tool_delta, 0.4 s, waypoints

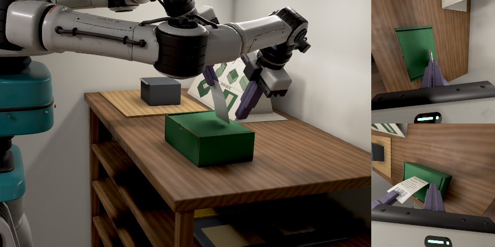R 144 308 1184, -26 84 48, 40 54 -74, 0. L 72 241 1243, 42 89 20, 82 -46 34, 0. Base. Camera 430, 1 27 96, 100 -3 0

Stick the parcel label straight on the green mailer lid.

R500500500 L499484524500500500499
